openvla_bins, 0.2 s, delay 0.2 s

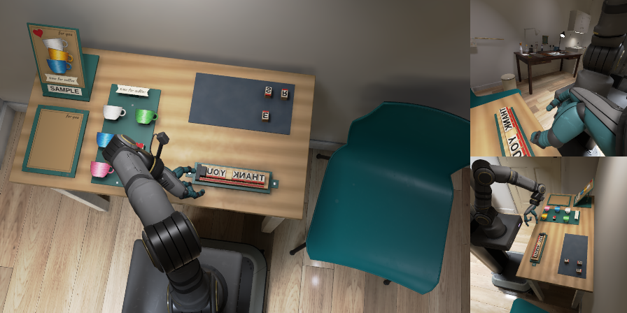R -96 63 1141, 58 -7 81, 41 89 -21, 29, tips 13 11 105, 13 68 105, 5 36 62. Base. Camera 2068, 1 -25 -97

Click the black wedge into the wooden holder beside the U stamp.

128 129 128 128 127 124 92 128 128 128 128 128 128 128 128 128 128 128 128
